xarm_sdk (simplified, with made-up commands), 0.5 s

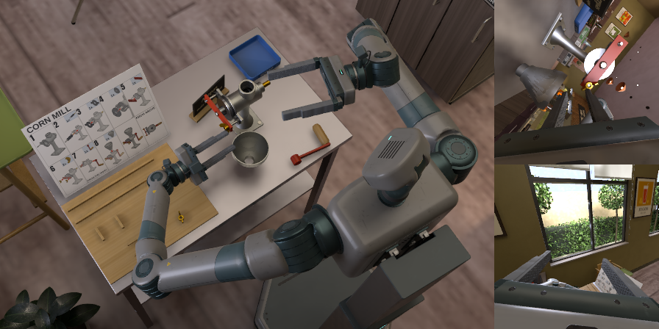R 373 130 681, 28 96 -9, 92 -29 -27, 128. L 547 169 164, 11 -99 2, 69 9 71, 44. Camera -206 607 1920, 34 -23 -91, -50 -86 4
right.set_servo_cartesian([373.2, 129.9, 680.9, -108.1, -73.6, 1.3])
right.set_gripper_position(850)
left.set_servo_cartesian([547.4, 169.2, 163.8, 88.5, 44.3, 5.1])
left.set_gripper_position(291)

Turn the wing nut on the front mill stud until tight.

right.set_servo_cartesian([372.9, 130.3, 681.1, -108.2, -73.6, 1.4])
left.set_servo_cartesian([550.8, 169.7, 154.6, 88.8, 44.4, 5.0])
left.set_gripper_position(279)
